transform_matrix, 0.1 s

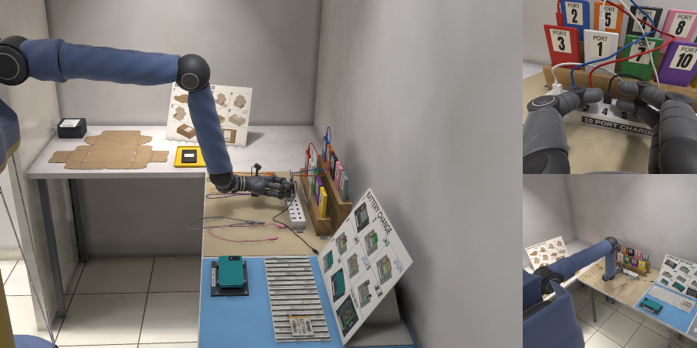R 299 -1158 71, 20 -97 -12, -98 -20 5, 20, tips 0 -22 159, 15 20 160, -15 21 160. Base. Camera -1654 -1013 1012, 91 -1 -42, 0 -100 3
matrix: 0.071 -0.978 0.198 0.299 -0.103 -0.205 -0.973 -1.158 0.992 0.048 -0.115 0.071; gripper: 0.020; thumb: 0.000 -0.022 0.159; index: 0.015 0.020 0.160; middle: -0.015 0.021 0.160
base: 0.000 0.000 0.000

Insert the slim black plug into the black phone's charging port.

matrix: 0.069 -0.978 0.198 0.295 -0.113 -0.205 -0.972 -1.128 0.991 0.045 -0.125 0.079; thumb: 0.000 -0.022 0.158; index: 0.015 0.021 0.160; middle: -0.015 0.022 0.159
